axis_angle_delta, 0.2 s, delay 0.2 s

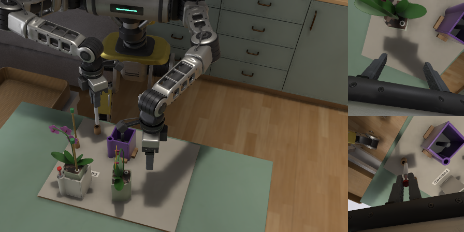R 410 -51 164, 0 0 -100, 77 63 0, 12. L 598 160 158, 0 0 -100, -100 -9 0, 80. Base. Camera 1406 253 1120, -71 -3 -70, -11 99 7

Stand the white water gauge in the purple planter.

right position: 5.8 4.3 4.1; rotation: -0.88 0.40 0.27 0.1; gripper: 0.9
left position: 0.0 0.0 0.0; rotation: 0.42 -0.88 -0.21 0.1
base: 0.0 0.0 0.0
